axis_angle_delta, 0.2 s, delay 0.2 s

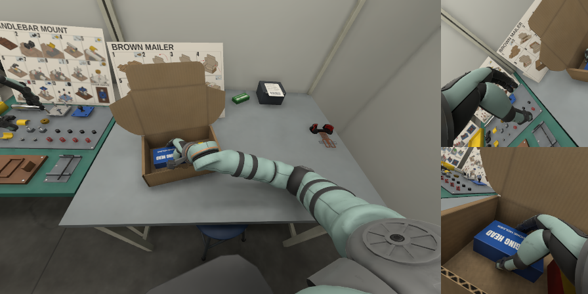R 538 -21 823, 18 49 -85, 98 -7 17, 60, tips 13 5 105, 17 80 107, 3 77 106. L 557 232 1058, 14 -8 -99, -89 42 -16, 52, tips 13 -7 105, 18 -72 106, 4 -72 105. Base. Head -22 40. Camera 177 -31 1295, 57 -29 -77, -37 -93 8

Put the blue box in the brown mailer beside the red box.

right position: 0.0 0.0 0.0; gripper: 7.6; thumb: 0.0 -1.1 -0.1; index: 0.0 0.6 -0.1; middle: 0.0 0.9 0.0
left position: 0.0 0.0 0.0; rotation: 0.96 0.29 0.03 0.1; gripper: 5.2; thumb: 0.0 0.1 0.0; index: 0.0 -0.1 0.0; middle: 0.0 0.0 0.0
base: 0.0 0.0 0.0
